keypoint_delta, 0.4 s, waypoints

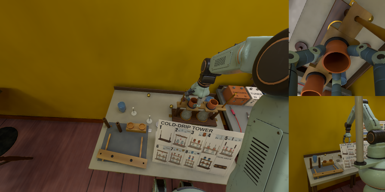R 295 576 409, 1 100 -1, 9 1 100, 43, tips 0 -30 146, 24 14 146, -26 15 146. Base. Head 6 52. Camera 1516, 0 79 62, 100 0 0

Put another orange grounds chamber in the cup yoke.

R500502500498499482502500518t500491500i509506500m493504500 B500500500
